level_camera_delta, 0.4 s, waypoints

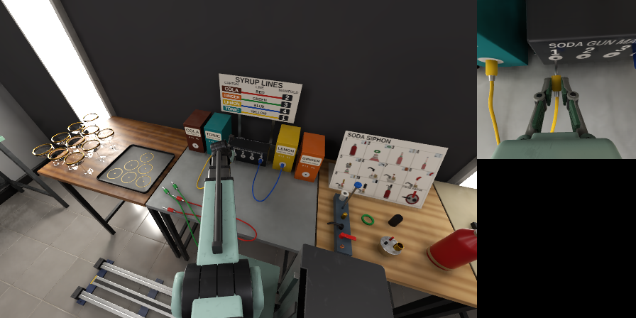R -41 796 796, 18 83 53, 95 0 -32, 17. Base. Head -73 45. Camera 857, 0 71 71, 100 0 0

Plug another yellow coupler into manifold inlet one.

R504500512500500500483 B500500500 E501500
